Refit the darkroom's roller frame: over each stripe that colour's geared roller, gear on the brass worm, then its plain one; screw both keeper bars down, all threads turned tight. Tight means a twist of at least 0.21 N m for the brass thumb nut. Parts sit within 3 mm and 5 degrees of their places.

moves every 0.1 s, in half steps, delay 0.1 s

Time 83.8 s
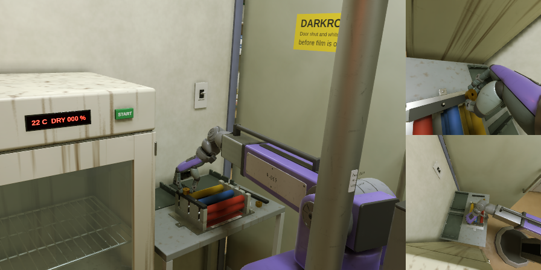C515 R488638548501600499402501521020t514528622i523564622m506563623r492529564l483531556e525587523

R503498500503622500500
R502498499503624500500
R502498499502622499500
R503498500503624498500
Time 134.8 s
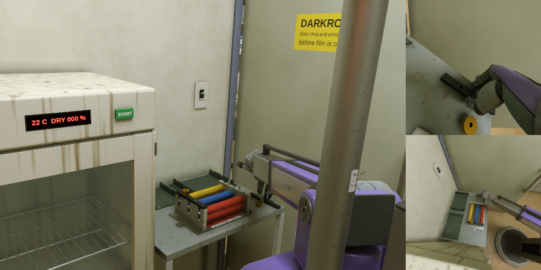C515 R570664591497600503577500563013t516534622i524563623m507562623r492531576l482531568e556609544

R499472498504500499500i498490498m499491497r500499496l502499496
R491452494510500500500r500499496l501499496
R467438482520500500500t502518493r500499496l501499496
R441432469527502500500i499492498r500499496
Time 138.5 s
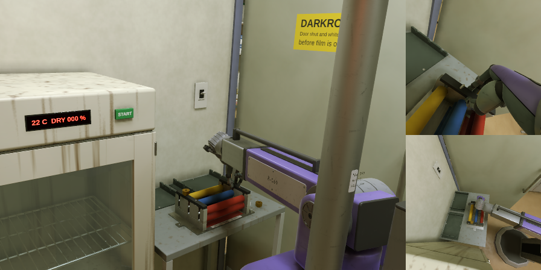C515 R536643577500600506578497562013t515534622i523561623m506562622r492529564l483531557e526592530

Rt501500500i500501500m499500500r500500501l501500500
R502500499497500502500t500499500r499500500l499500500
Ri500501500m500501500r500500499l499500500
R502500499497500502500t500499500i500501500r500500499l500500501
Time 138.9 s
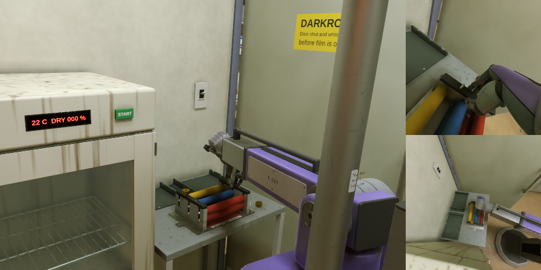C515 R536643577499600504578498562016t515532622i523563623m505563623r492529565l482531556e526592531

R502500499498500504500i500501500m500502500l501500500
R503498500t500495500i500505500m500505500r500500501l501500501
R503496500500500503500t500492500i500508500m500508500r500501507l500500505
R503490500t500490500i500510500m500510500r499501506l500500509
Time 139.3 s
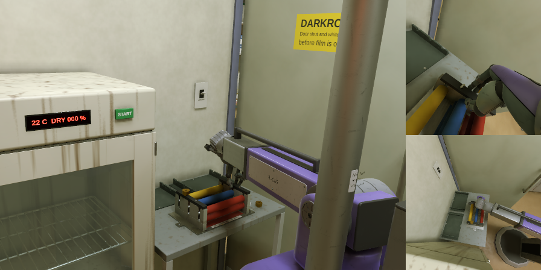C515 R536643577497600503578501563022t515529622i523566623m506566623r492529565l483531557e527591531

R502484499t500492500i500508500l500499508
R502474499r499500505l500501507
R503466498r500500505l500502504
R506460498500494500500l500502504
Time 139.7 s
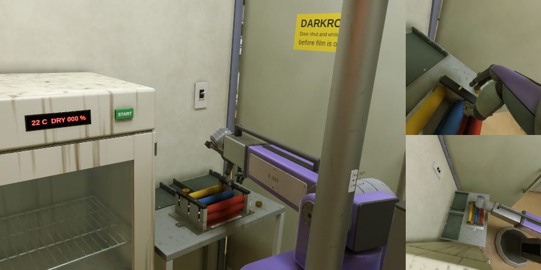C515 R536640577496600503578501563040t515520622i523575623m506575623r491530573l482531566e527589531

R509460499502482499500r500501503
R514470500506460498500
R520482498510440497500l500500502
R526496499514428495500r500501501
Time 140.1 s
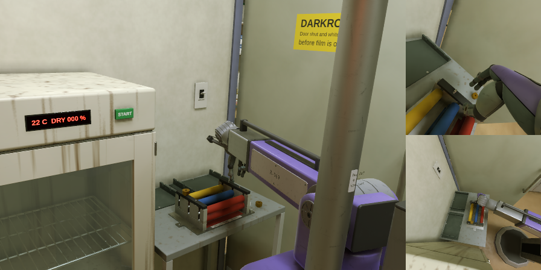C515 R538633577497600504566499575041t515519622i523575623m506575623r492531577l482532569e530583529

R528506497514426495500
R526510499513428494500
R523512498511434495500
R522512499510440493500
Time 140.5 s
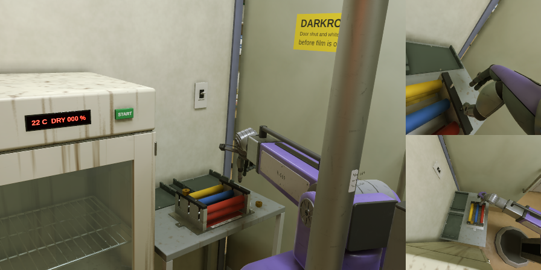C515 R542634577497599511522490597041t515519622i523575623m506575623r492531578l482532570e545586520

R520510500508442494500
R519510499507448493500
R519510499507448493500
R517510500505448494500
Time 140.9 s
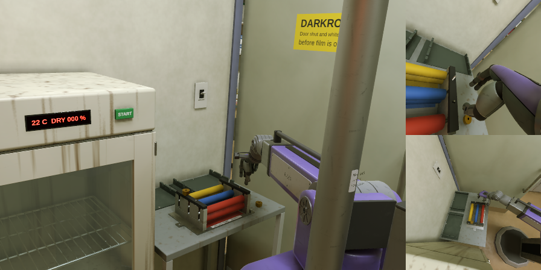C515 R546637577498599515480485597041t515519622i523575623m506575623r492531578l482532570e560590519

R517510500504446492500
R519510499503444490500
R522512499503440490500
R523512501503432490500
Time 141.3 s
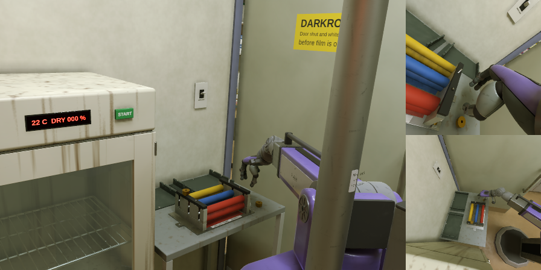C515 R549639577498599516448485584041t515519622i523575623m506575623r492531578l482532570e567591522

R524514503502426489500
R526514501501422487500
R526516501500420486500
R526516501497420485500
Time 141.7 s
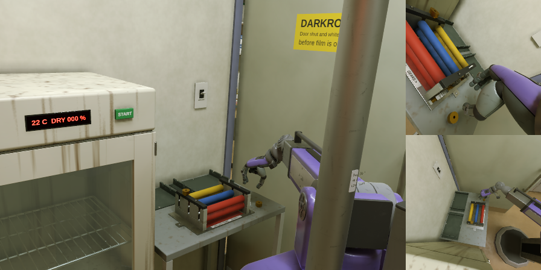C515 R554642578497599516410490543041t515519622i523575623m506575623r492531578l482532570e581593536

R527516503495422486500
R526516501492422489500
R524518503492422489500
R521520502490420490500
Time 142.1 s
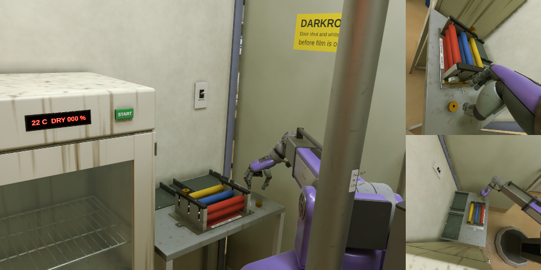C515 R559646578497599512400499491041t515519622i523575623m506575623r492531578l482532570e586594553

R518522502489420488500
R513524501487422489500
R508524501487426492500
R506522501488438494500
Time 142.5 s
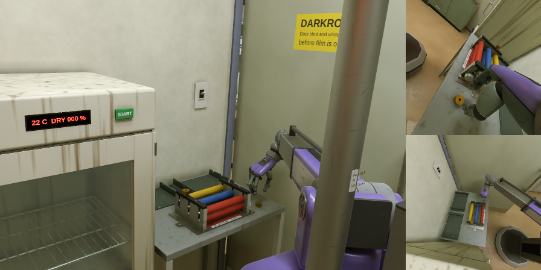C515 R562650578499600505415502447041t515519622i523575623m506575623r492531578l482532570e583596566

R504518499491452494500
R502510499495472496500
hold
hold
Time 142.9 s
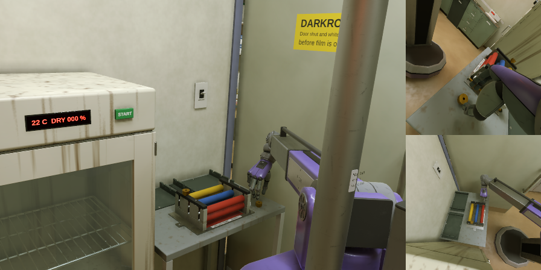C515 R563653578500600500434500425041t515519622i523575623m506575623r492531578l482532570e578600576

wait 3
R498498497
hold
hold
R502498499
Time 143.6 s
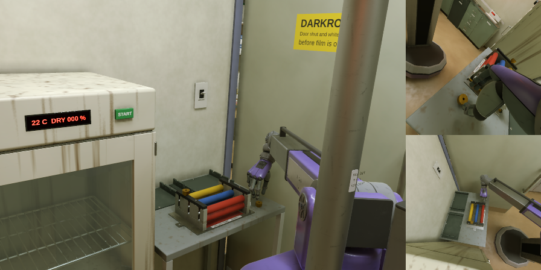C515 R562653578500600500434500425041t515519622i523575623m506575623r492531578l482532570e577600576

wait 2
R502512499
R503528498498498501500
R503540498
R502538499
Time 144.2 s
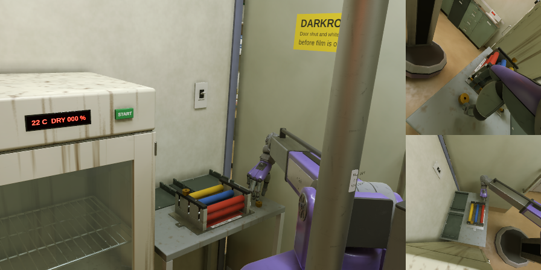C515 R562656578500600500434500425041t515519622i523575623m506575623r492531578l482532570e577603577

R500532497
R500522497
R500512497
hold
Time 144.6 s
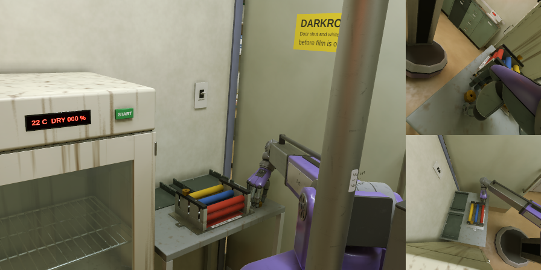C515 R563663578500600499434499425041t515519622i523575623m506575623r492531578l482532570e577609577

hold
hold
Rt500504500i500496500m501497500
Rt500505500i500495500m501496500
Rt500505500i500495500m500496500
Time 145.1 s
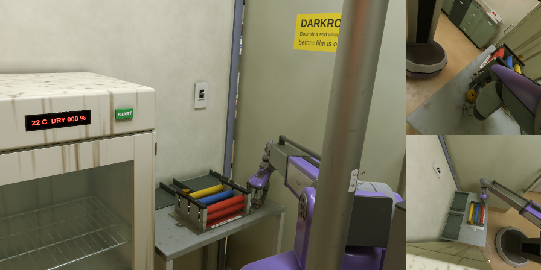C515 R563663578500600499434499425037t515521622i523573623m506574623r492531578l482532570e577609577

Rt500505500i500494500m500496500
Rt500504500i500495500m500496500
Rt500504500i500494500m500496500
Rt500505500i500494500m500496501
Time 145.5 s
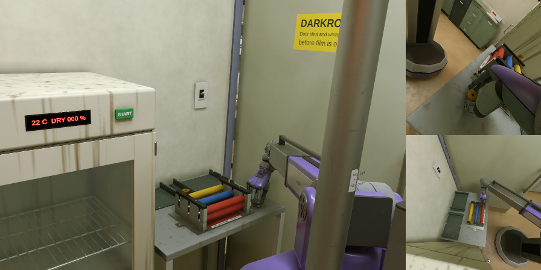C515 R563663578500600499434499425026t515526622i523567623m506568623r492531578l482532570e577609577

Rt500505500i500494499m500496500
Rt500500499i500497500m500495500
Rt500505499m500498499r500500499
Rt501511496i499496499m500496498r500499497l501500498
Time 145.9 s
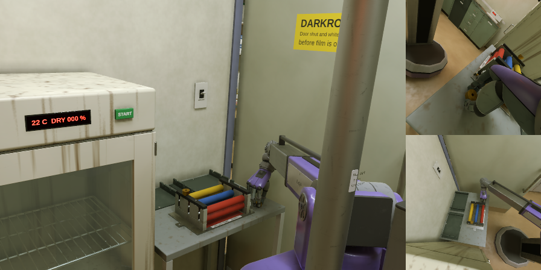C515 R563663578500600499434499425021t515527622i524563623m507565623r492531578l482532570e577609577

Rt502518494i499493498m499494497r500499496l502499496
R502486499m499493497r500499496
R502464499503500500500i499492498r500499496l502499496
R498436497511500502500t501514495m500492497r500499496l501499496
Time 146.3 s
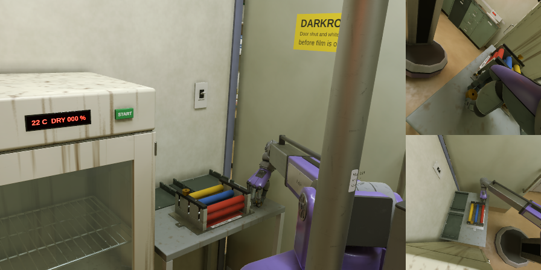C515 R563662578500600499434499425019t515530622i524563623m506565623r492530575l483531566e577609577

R492418496524498503500r500499496l501499496
R472412495530498504500r500499496l501499496
R443418499530496504500r500499496l501500497
R416426503521496502500r500499496l500500497
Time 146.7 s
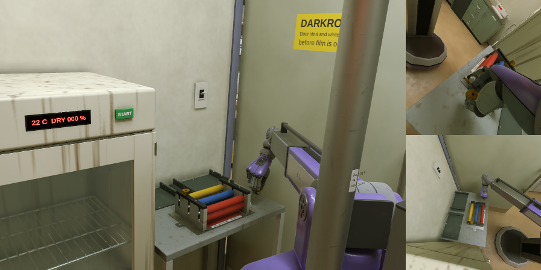C515 R559647579498599514435510425019t515530621i524562623m506565623r492529570l484530561e576594571

R403432508508496501500r500499496
R402436511490498500500
R406440513476498497500r500500496l500501499
R423464513472498495500
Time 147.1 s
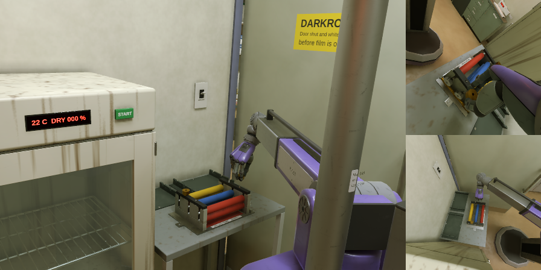C515 R541634580498599516437511423019t515530621i524562623m506565623r492528567l483530558e561582569

R448498510475498496500
R473516504482498498500
R493512500
hold
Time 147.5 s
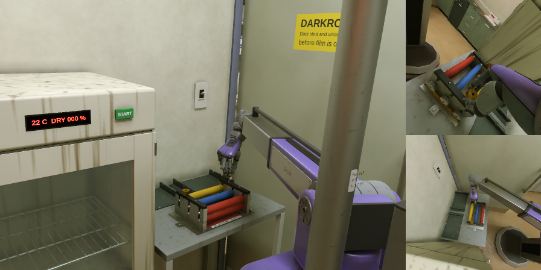C515 R531633582500600501438501422019t515530621i524562623m506565623r492528565l483531557e549582580

hold
hold
R502500499498500501500
R503504500
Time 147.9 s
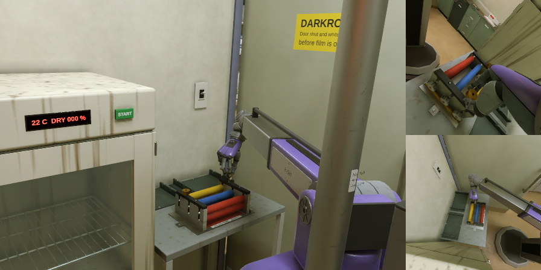C515 R531633582500600501438500422019t515530621i524562623m506565623r492528565l483531557e549583580

R504506502
R503508500
R502508499
R502510499
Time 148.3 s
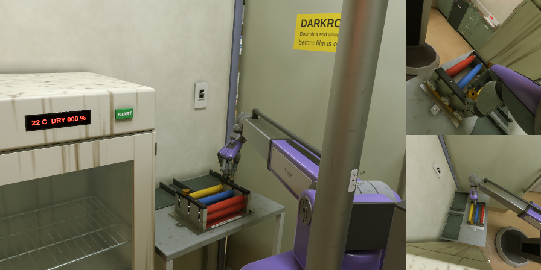C515 R531635582500600500438499422019t515530621i524562623m506565623r492528565l483531557e549584581

R502510499
R502510499
R502510499
hold
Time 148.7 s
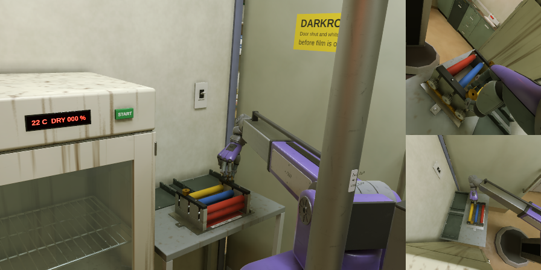C515 R531638582500600500438500422019t515530621i524562623m506565623r492528565l483531557e549586582

hold
R500500497500522500500
R500500497499548498500
R500500497500578500500
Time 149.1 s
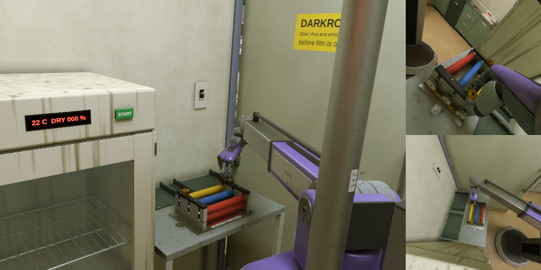C515 R531638582500600500431499427019t515530621i524562623m506565623r492528565l483531557e550587581

R500500500500598500500
R500500500500612500500
R500500500500616500500
R500500500502614499500
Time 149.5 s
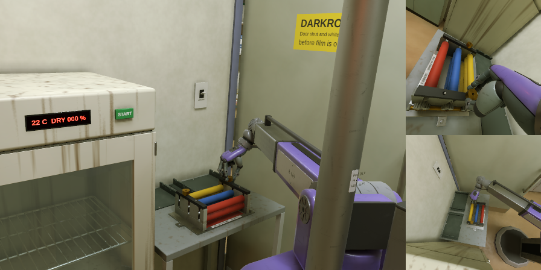C515 R531638582500600498400500495019t515530621i524562623m506565623r492528565l483531557e561587563

R501500502502614499500
R503500500502614499500
R503500500502616499500
R504500502502614499500
